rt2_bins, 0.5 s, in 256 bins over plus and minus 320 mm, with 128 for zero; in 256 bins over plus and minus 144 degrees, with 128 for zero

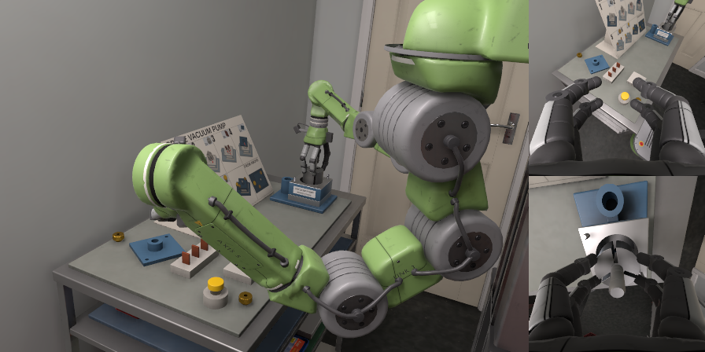R 494 -558 136, 0 1 -100, -11 -99 -1, 52, tips 19 -34 146, 18 35 146, -18 33 146, -18 -33 146. L 458 199 301, 43 -71 -56, -84 -54 5, 43, tips 18 30 146, 18 -30 147, -18 -30 147, -18 30 147. Base. Camera 25 784 644, 41 -84 -36, -89 -46 5

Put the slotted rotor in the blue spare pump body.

0 127 128 119 128 128 128 180 128 128 128 128 128 128 128 128 128 128 128 128 128 128 128 128 128 128 167 128 128 128 128 128 128 128 128 128 128 128 128 128 128 128
